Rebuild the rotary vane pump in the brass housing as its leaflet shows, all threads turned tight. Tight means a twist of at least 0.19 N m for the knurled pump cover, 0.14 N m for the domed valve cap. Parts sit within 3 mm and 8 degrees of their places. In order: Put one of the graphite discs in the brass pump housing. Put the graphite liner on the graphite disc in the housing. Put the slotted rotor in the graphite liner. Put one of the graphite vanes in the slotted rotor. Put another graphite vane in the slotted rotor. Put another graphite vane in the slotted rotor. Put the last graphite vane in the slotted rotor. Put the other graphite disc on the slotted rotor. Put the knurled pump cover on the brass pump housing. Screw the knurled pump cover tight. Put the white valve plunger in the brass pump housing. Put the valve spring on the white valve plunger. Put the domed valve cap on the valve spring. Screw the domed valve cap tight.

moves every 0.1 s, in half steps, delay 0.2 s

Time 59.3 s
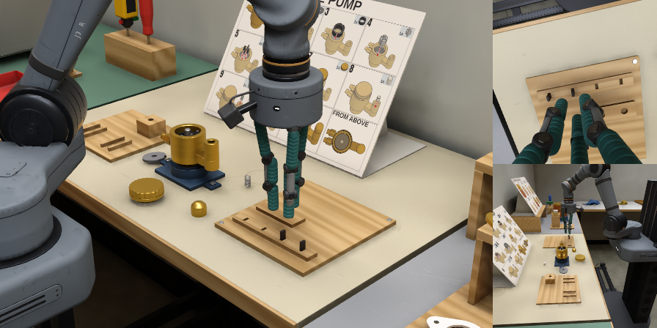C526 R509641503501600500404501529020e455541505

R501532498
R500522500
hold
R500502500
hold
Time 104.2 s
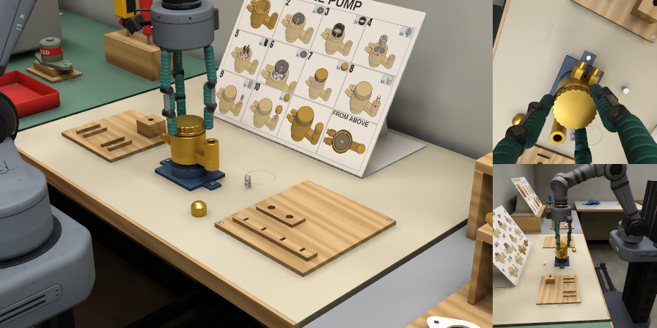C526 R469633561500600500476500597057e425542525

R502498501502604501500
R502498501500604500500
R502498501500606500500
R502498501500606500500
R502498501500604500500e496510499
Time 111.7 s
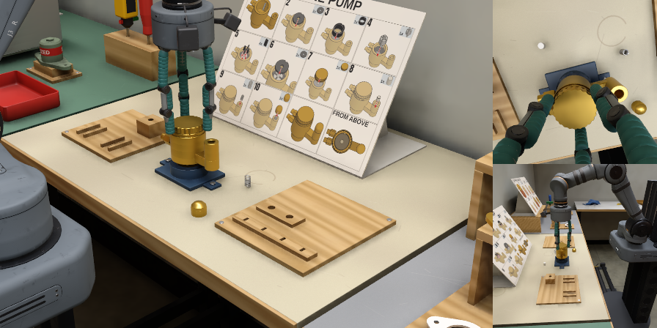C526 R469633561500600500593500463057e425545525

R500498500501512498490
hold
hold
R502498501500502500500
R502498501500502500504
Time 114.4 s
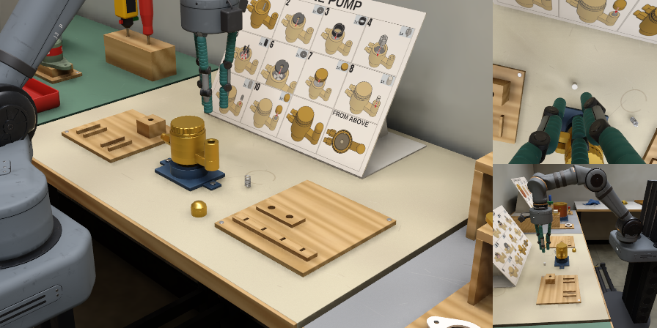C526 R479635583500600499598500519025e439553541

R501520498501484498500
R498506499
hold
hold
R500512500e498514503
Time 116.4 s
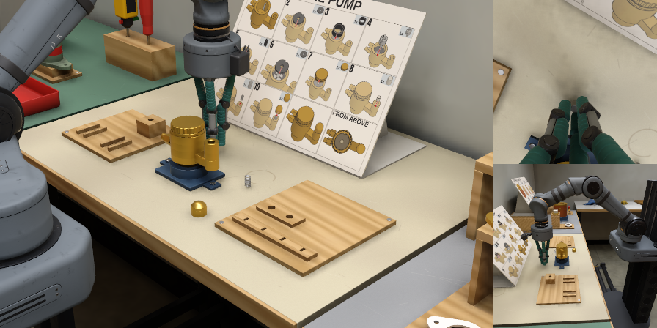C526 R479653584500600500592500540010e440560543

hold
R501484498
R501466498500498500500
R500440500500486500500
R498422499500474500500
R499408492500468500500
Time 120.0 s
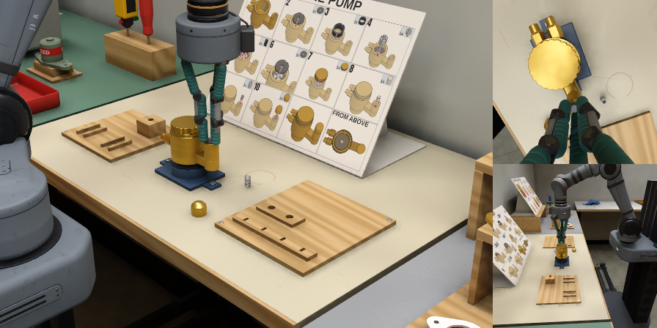C526 R480635550500600500545500589010e432541521

hold
hold
hold
hold
hold
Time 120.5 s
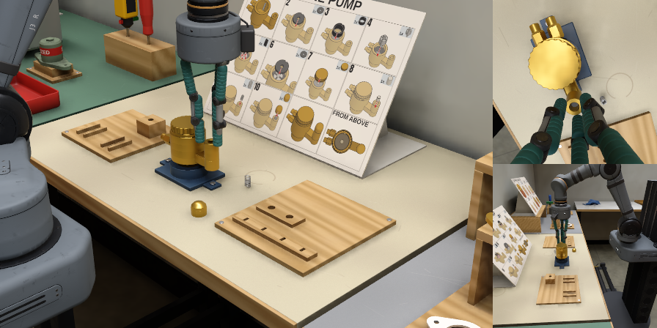C526 R480635550500600500544500590022e432541521

R507490500500492500500
R516480499500484500500
R531482498500472500500
R542492501500462500500
R544504501500460500500
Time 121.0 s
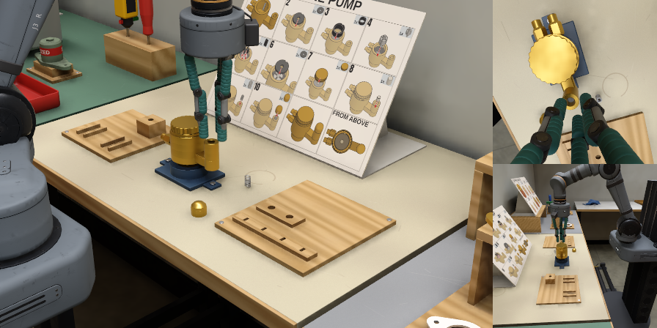C526 R483632550500600500536500593022e433541521

R542514501501460498500
R534528501501456498500
R527540500500454500500
R514544501500458500500
R504538501501466498500
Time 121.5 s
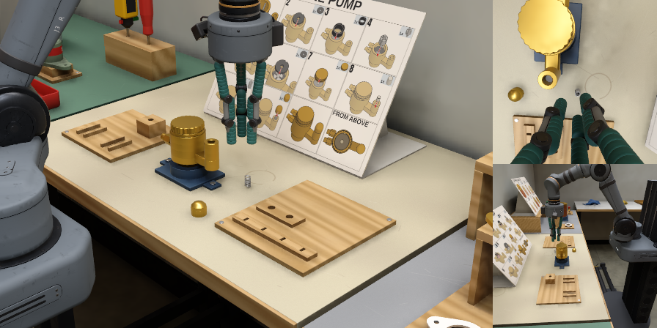C526 R493636550500600500497500600022e442543523

R500520500501480498500
hold
hold
hold
R500512500
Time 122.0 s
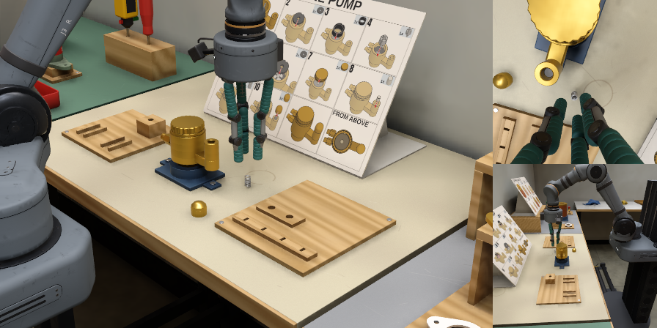C526 R495642550500600500476500597022e446546525

R500528500
R501536498
R501536498500500500497
R500532500
R500524500
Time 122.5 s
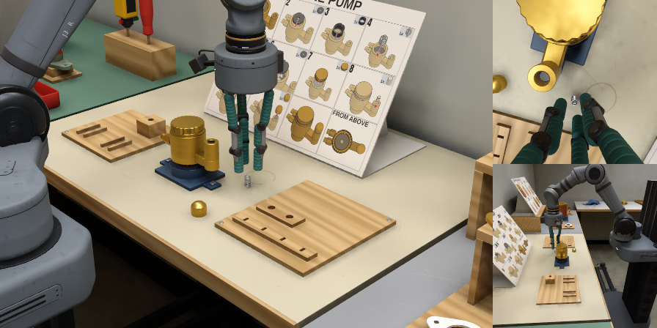C526 R495648550500600500477500597022e447547525

R500512500
hold
hold
R499500502500500500489
hold
hold
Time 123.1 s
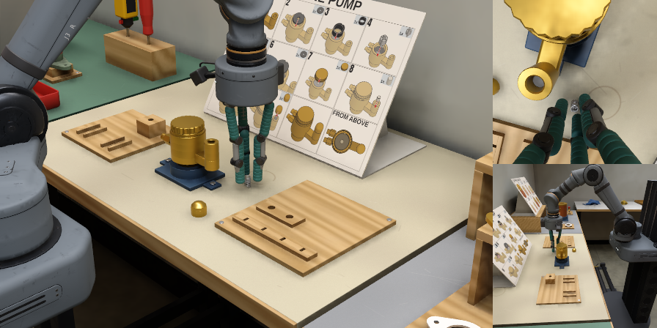C526 R495653550500600500477500597019e449549526

hold
hold
hold
R501500498500500500497
hold
hold
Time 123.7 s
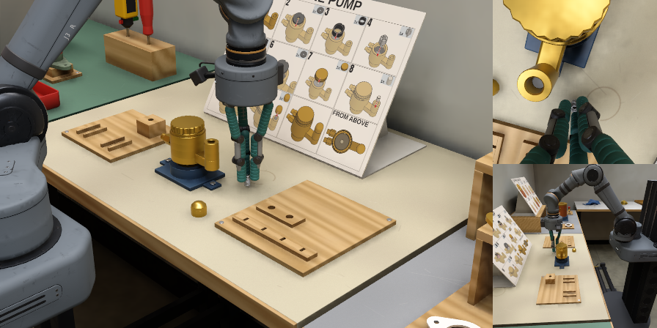C526 R495653550500600500477500597010e449549526

hold
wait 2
R499486502
R497470500500498500500
R498456499501482498500
R501450498500464500500
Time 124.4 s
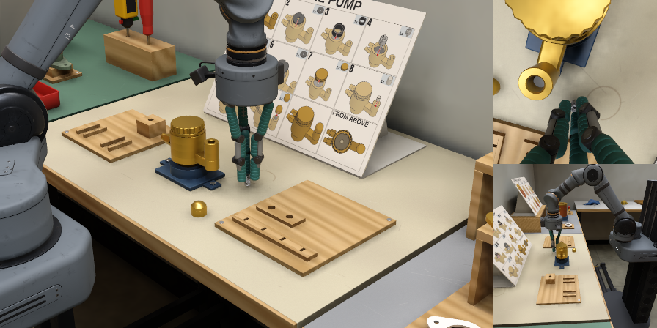C526 R495652550500600500477500597010e448548526

R501444498500456500500
R500444500500454500500
R496444499500452500500
R493444500499452502500
R487446500499454502500
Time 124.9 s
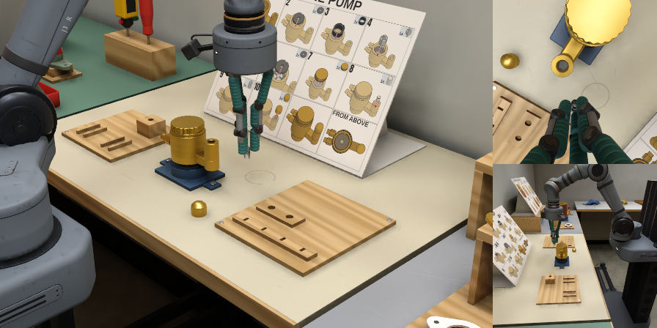C526 R495639550501600501452500588010e444543523

R480450500499456502500e478492493
R471464498500460500500
R464478501500464500500
R463492500499466502500
R461500498499466502500
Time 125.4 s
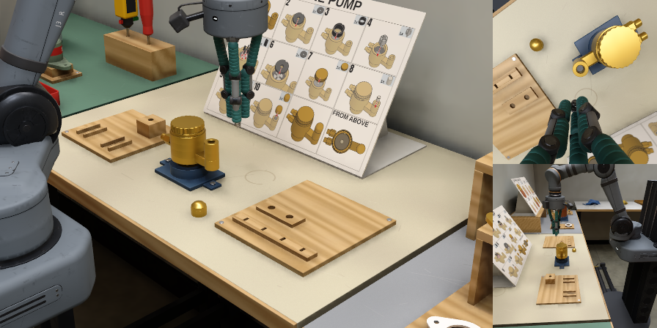C526 R490624550501600501417500556010e438540520

R466506499500470500500
R473508500500476500500
R486508499
R496504499499496502500
R500500500
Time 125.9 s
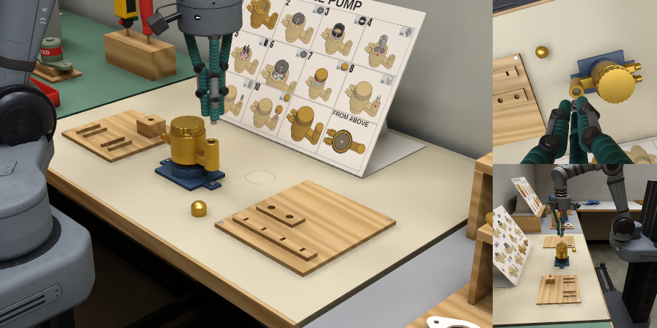C526 R481624550501600501405500530010e431537518

hold
R500502500
R502510501
R500520503
R500528503
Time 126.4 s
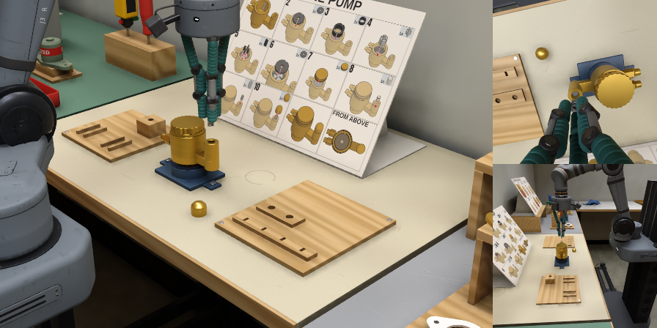C526 R480624550500600501404500528010e431537518

R500530500498500499500
R500524500
R500520500
R500518500
R500514500
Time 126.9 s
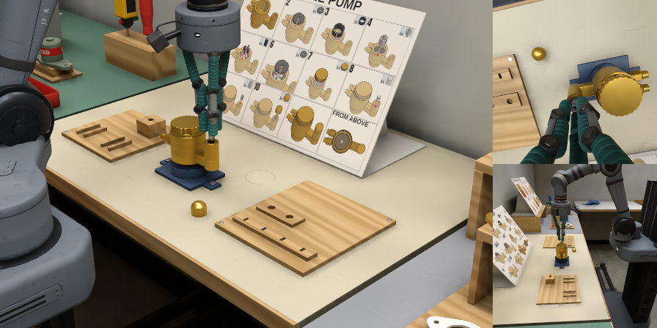C526 R480630550500600500404500529010e432538520

R500508500
hold
hold
R500500500500500500512
hold
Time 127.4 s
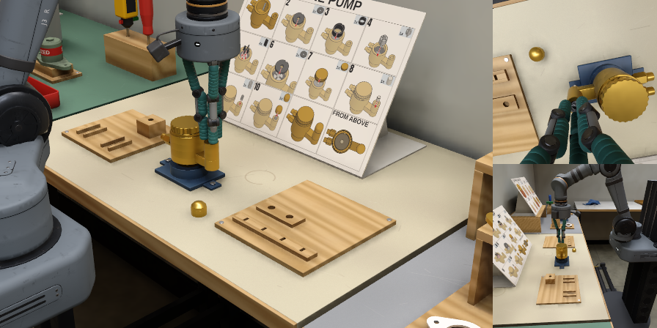C526 R480634550500600500404500528010e433539520

hold
hold
hold
hold
R500486497500496500500
R497474490500490500506
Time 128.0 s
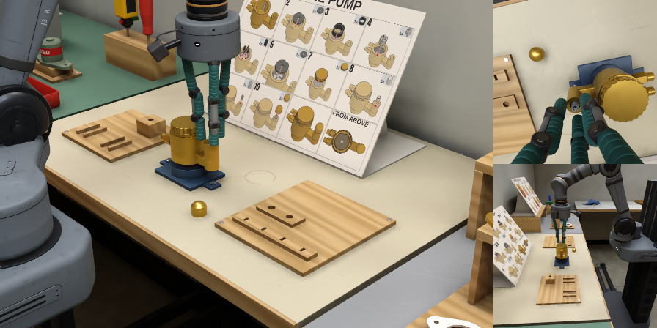C526 R480634550500600500404500528022e433539520

R492474467500476500500
R488482446500462500509
R488490446500460500500
R490498453500464500505
R490510450499464502500
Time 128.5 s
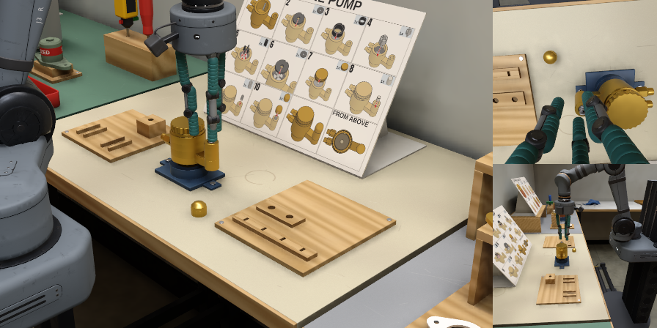C526 R479629544501600501401501512031e429536516

R488522446499458502503
R489538454497454500500
R492552467497452500500
R498552483498460499500
R499540494500472500500
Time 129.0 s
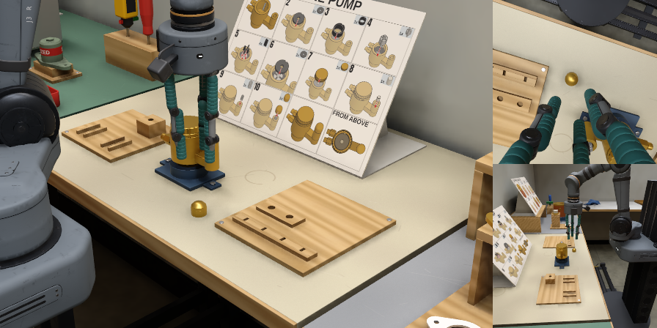C526 R476632531500600501402501478038e425535511

R498522499500484500500
hold
hold
hold
R501512498
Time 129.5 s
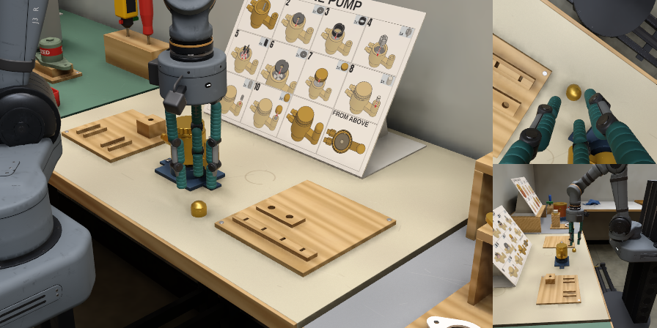C526 R475642528500600501412500452038e428535511

R502526497
R502534497
R501534498
R498532499498500499500
R500526500498500499497
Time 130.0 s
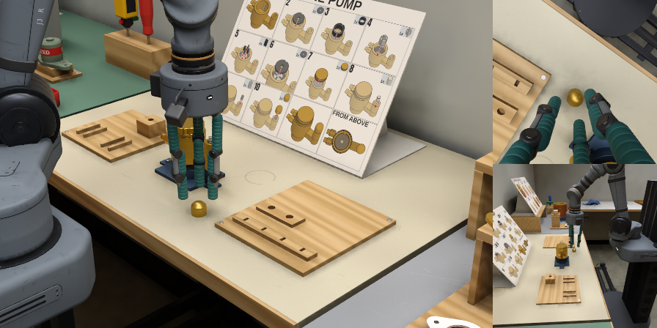C526 R476647527500600501412500452038e431536512

R500524500e510510507
R500522500
R500512500
hold
hold
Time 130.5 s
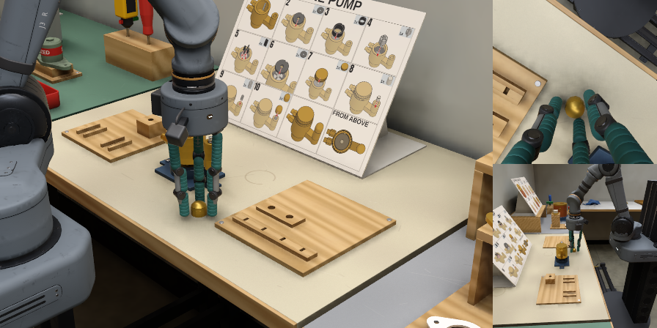C526 R475654527500600500412500452035e435538514

R500500500500500500483
R500500500
hold
hold
hold
